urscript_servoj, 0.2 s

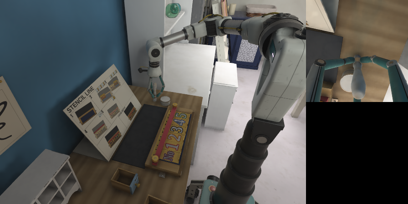R joints 77 50 -93 83 -98 75 -42, 554 -255 40, 0 1 -100, -22 -98 -1, 16, tips 0 -13 199, 12 9 199, -14 9 199. Torso joints 410. Base. Camera 176 634 716, 32 -73 -60, -92 -39 -2
servoj([1.3409, 0.8709, -1.6269, 1.4554, -1.7059, 1.3075, -0.7411])
rq_move(231)
set_thumb([0.000, -0.013, 0.199])
set_index([0.012, 0.009, 0.199])
set_middle([-0.014, 0.009, 0.199])
set_torso([0.410])
set_base([0.000, 0.000, 0.0000])

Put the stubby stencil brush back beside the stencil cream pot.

servoj([1.3338, 0.8679, -1.6276, 1.4483, -1.7072, 1.3007, -0.7445])
rq_move(252)
set_thumb([0.000, -0.012, 0.199])
set_index([0.008, 0.008, 0.198])
set_middle([-0.010, 0.008, 0.198])
set_base([0.000, 0.000, 0.0001])
